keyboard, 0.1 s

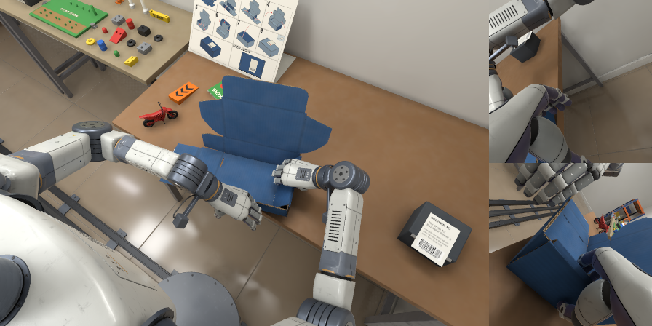R 98 774 374, -8 95 31, -96 -16 25, 37, tips 15 24 123, 20 77 125, 4 76 125, -12 72 121, -28 72 109. L -58 749 254, 0 100 0, -96 0 29, 87, tips 15 5 124, 21 -98 125, 4 -98 126, -12 -98 122, -27 -97 106. Base. Camera 1588, -4 86 50, 100 5 0

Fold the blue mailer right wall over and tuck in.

R> x15 L> d2 f1 w6
